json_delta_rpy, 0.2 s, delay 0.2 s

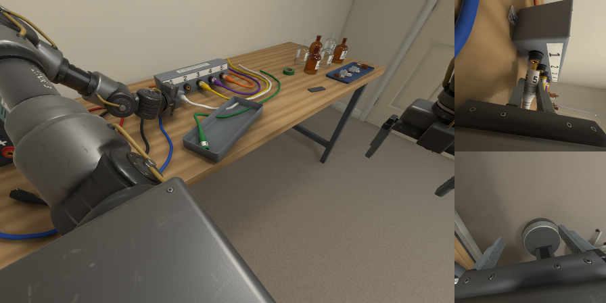R 518 40 952, 0 0 -100, 0 -100 0, 110. L 381 736 858, 75 55 -35, 42 0 91, 24. Camera 101 65 1228, 44 57 -70, 79 -62 0

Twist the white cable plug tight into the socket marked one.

{"right": {"position": {"x": 0.0, "y": -0.1, "z": 0.0}}, "left": {"position": {"x": 0.4, "y": 3.9, "z": -0.3}, "rotation": {"roll": -0.2, "pitch": -0.8, "yaw": -0.4}, "grip": 0.00}}
